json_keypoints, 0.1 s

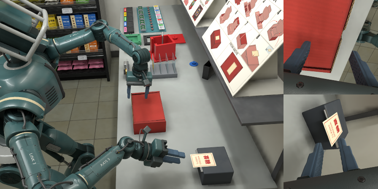R 582 -337 104, 91 -6 -40, 39 -13 91, 28. L 480 28 124, -13 1 -99, -99 6 13, 70. Base. Camera 381 -921 889, 10 78 -62, 99 -15 -4
{"right": {"points": [471.8, -329.7, 151.7, 572.1, -334.0, 81.8, 590.9, -340.3, 125.5]}, "left": {"points": [495.4, 27.2, 243.5, 435.9, 31.4, 130.1, 524.7, 25.6, 118.8]}, "base": [0.0, 0.0, 0.000]}

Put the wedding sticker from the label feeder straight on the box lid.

{"right": {"points": [470.0, -335.0, 145.0, 574.0, -345.4, 81.3, 590.3, -347.5, 126.4]}, "left": {"points": [495.5, 27.2, 243.5, 435.7, 31.5, 130.1, 525.0, 25.7, 118.7]}, "base": [0.1, 0.2, 0.000]}
